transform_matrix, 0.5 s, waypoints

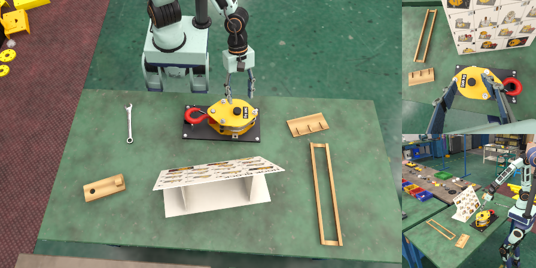R 321 308 230, 35 14 -93, 36 -93 0, 70. Base. Camera 913 221 1096, -44 -5 -90, -7 100 -2
matrix: 0.863 0.364 0.351 0.321 0.336 -0.932 0.139 0.308 0.378 -0.002 -0.926 0.230; gripper: 0.070
base: 0.000 0.000 0.000

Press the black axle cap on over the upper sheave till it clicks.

done
